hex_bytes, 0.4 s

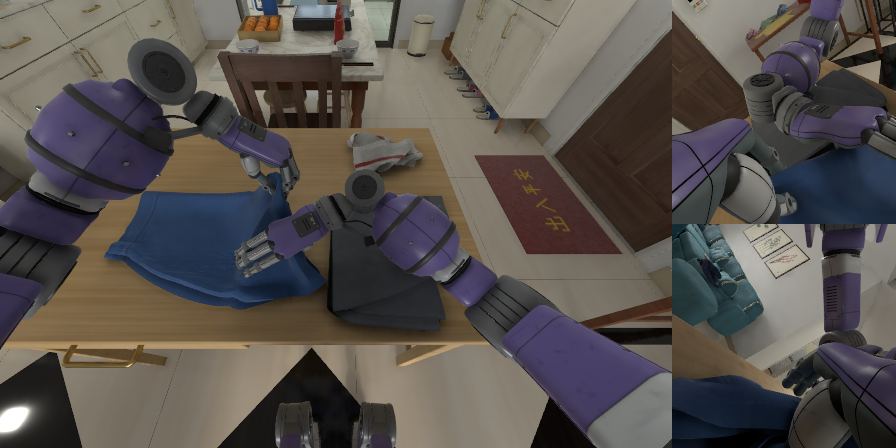R -129 410 209, -64 77 0, -59 -49 -64, 89, tips 15 -6 124, 22 99 125, 4 99 125, -13 99 122. L -114 327 314, 0 100 0, -100 0 0, 1, tips 15 -41 123, 21 -58 126, 4 -57 125, -13 -52 122. Base. Head 0 54. Camera 1216, 0 81 58, 100 0 0

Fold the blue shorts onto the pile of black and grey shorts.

8108157FC8008008001217FF80D8008008008008007F2800800800800800800800800800800FFF800800800800800800800800800800800800800800800800800
